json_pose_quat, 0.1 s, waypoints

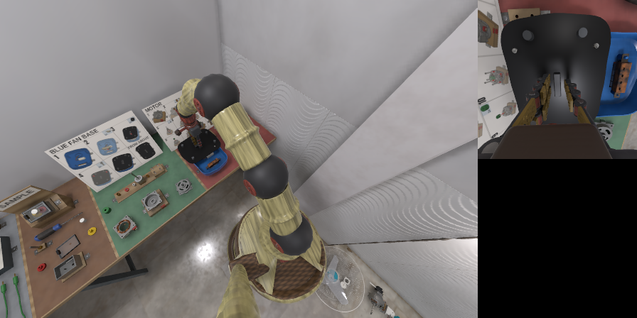R 666 225 895, 0 0 -100, -92 -38 0, 28. Camera 43 173 1704, 47 -16 -87, -32 -95 0
{"arm": {"position": [0.666, 0.225, 0.895], "rotation": [0.000, -0.832, 0.555, -0.002], "gripper": 0.028}}

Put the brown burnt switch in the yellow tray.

{"arm": {"position": [0.665, 0.225, 0.896], "rotation": [0.002, -0.832, 0.555, -0.003], "gripper": 0.036}}
